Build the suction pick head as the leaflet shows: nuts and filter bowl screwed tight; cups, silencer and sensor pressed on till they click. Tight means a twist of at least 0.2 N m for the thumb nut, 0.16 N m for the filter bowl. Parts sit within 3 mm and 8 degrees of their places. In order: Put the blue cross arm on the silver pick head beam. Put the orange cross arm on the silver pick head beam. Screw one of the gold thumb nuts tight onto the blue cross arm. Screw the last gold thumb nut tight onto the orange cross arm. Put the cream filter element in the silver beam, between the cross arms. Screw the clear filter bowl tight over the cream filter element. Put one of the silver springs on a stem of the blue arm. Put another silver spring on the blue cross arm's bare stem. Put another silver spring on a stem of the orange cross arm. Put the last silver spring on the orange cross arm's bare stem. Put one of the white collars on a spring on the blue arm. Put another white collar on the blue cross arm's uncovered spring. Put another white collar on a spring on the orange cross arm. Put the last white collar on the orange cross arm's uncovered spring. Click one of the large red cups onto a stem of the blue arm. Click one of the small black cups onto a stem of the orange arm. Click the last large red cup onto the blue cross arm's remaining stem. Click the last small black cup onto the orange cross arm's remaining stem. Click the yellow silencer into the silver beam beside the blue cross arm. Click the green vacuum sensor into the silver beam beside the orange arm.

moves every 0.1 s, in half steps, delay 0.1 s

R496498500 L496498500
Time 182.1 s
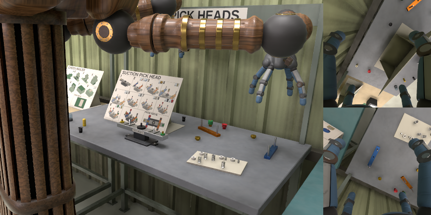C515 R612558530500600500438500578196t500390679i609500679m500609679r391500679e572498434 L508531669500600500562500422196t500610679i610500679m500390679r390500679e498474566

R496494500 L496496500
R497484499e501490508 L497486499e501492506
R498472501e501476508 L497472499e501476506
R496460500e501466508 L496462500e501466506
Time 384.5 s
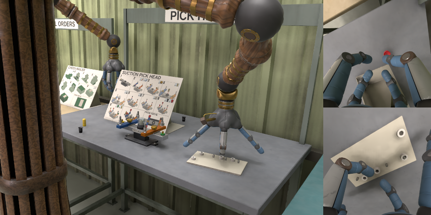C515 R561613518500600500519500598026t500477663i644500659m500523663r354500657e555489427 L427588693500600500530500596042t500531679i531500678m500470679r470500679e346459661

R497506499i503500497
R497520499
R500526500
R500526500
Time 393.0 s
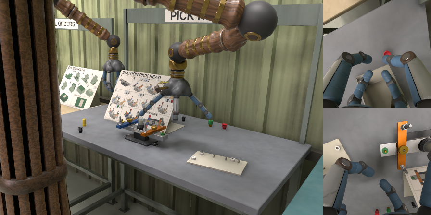C515 R520591546500600501503499600026t500477663i646500658m500522663r355500658e564487455 L427588693500600500530500596042t500531679i531500678m500470679r470500679e346459661

R576522429e487474422
R572536435e485488437
R564550441e484500450
R546560456
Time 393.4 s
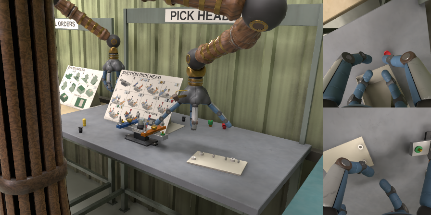C515 R537598531500600500504500600026t500477663i646500658m500522663r354500657e561483438 L427588693500600500530500596042t500531679i531500678m500470679r470500679e346459661

R529564472
R512556488
R504542494
R499522498
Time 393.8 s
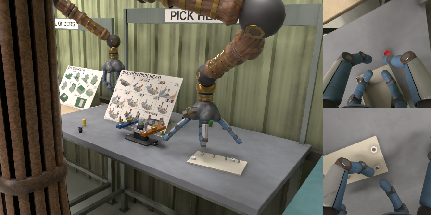C515 R543611526500600500504500600026t500477663i646500658m500522663r354500657e558490437 L427588693500600500530500596042t500531679i531500678m500470679r470500679e346459661

hold
hold
hold
hold
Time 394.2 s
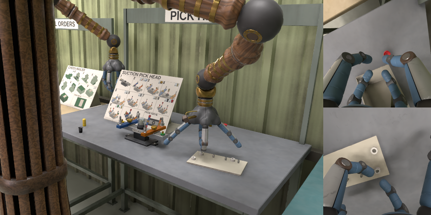C515 R543613526500600500504500600026t500477663i646500658m500522663r354500657e558490437 L427588693500600500530500596042t500531679i531500678m500470679r470500679e346459661

hold
R496498502
hold
R497500499
hold
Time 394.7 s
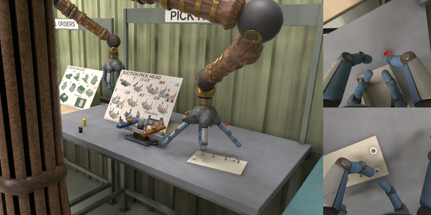C515 R542613526500600500504500600026t500477663i646500658m500522663r354500657e558491437 L427588693500600500530500596042t500531679i531500678m500470679r470500679e346459661

hold
R499512498
R499524498
R499526498
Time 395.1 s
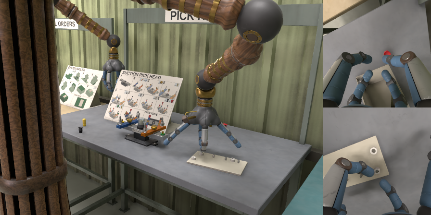C515 R542615526500600500504500600026t500477663i646500658m500522663r354500657e558492437 L427588693500600500530500596042t500531679i531500678m500470679r470500679e346459661

R497522499
R497518499
R499512498
R499506498
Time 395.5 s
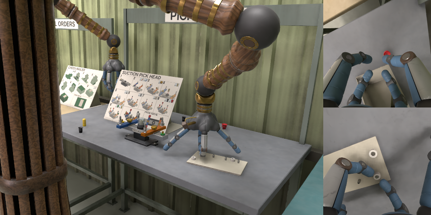C515 R542620526500600500504500600026t500477663i646500658m500522663r354500657e557495438 L427588693500600500530500596042t500531679i531500678m500470679r470500679e346459661

hold
hold
hold
Rt500505500m500495500
hold
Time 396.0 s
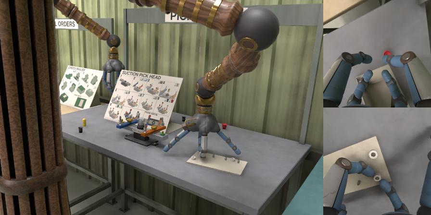C515 R543621526500600500504500600024t500478663i646500658m500522663r354500657e557496438 L427588693500600500530500596042t500531679i531500678m500470679r470500679e346459661

Rt500505500m500495500
Rt500505500m500494499
Rt500505500m500494499
Rt500500499m500499499
Rt500501498i497500503m500496497r503500503
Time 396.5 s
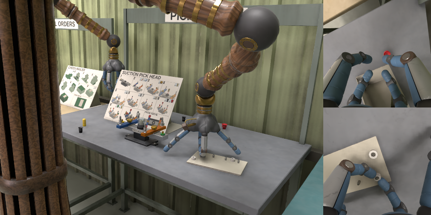C515 R543621526500600500504500600013t500484664i646500658m500516664r354500657e557496438 L427588693500600500530500596042t500531679i531500678m500470679r470500679e346459661

Rt500502497i493500506m500495495r507500506
R497488499t500504498i492500506r508500506
R497470499i492500506r508500506e508480503
R496450500i492500506m501496498r508500506e512466501
